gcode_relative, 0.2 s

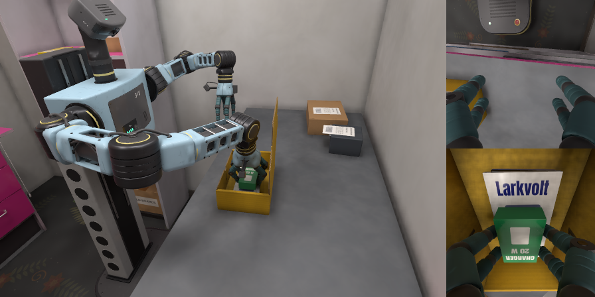R 494 1 828, 0 30 -95, -100 -2 0, 50, tips 18 -34 131, 19 33 131, -19 32 131, -19 -34 131. L 351 288 916, 1 -20 -98, 0 98 -20, 97, tips 19 57 131, 19 -57 131, -19 -57 131, -19 57 131. Base. Camera 621 -690 1342, -25 83 -50, 97 25 -7

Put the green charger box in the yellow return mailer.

T1 G91 G1 X0.2 Y-0.1 Z-2.1 A0.0 B0.0 C0.0 S35.2
T2 G91 G1 X0.0 Y0.0 Z0.0 A0.0 B0.0 C0.0 S97.0
